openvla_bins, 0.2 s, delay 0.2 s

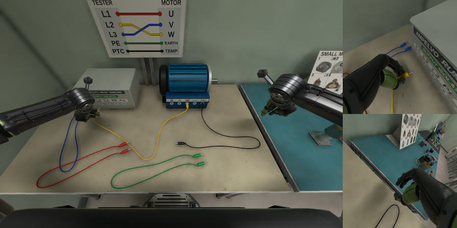R 438 -7 567, -2 56 83, 95 -23 19, 21, tips 15 29 124, 24 65 125, 7 65 125, -10 40 66, -22 39 60. L -403 3 659, 15 33 93, 99 -9 -13, 7, tips 15 -34 124, 23 -56 125, 7 -56 125, -10 -42 56, -22 -42 51. Base. Head 0 52. Camera 584, 0 -62 -79

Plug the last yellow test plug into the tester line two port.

128 128 128 128 128 128 56 128 128 128 128 128 128 128 128 128 128 128 128 128 128 128 128 128 129 129 128 128 0 128 128 128 128 128 128 128 128 128 128 128 128 128 128 128 128 128 128 128 128
